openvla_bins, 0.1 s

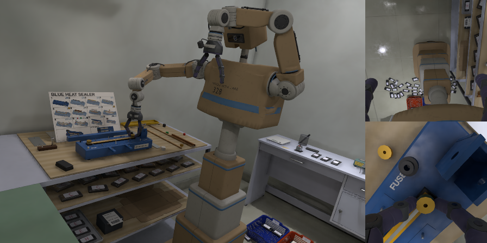R -297 78 1520, -15 95 26, 98 18 -10, 20, tips 0 -19 146, 0 17 147. L 108 -187 1067, -15 96 25, -68 -28 68, 126, tips 0 75 146, 0 -74 147. Base. Camera 600, 15 -96 -25

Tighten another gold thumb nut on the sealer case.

128 128 128 122 165 138 5 128 132 126 128 123 125 128 128 128 128 128 128 255 128 128 128 128 128 128 128 128 128
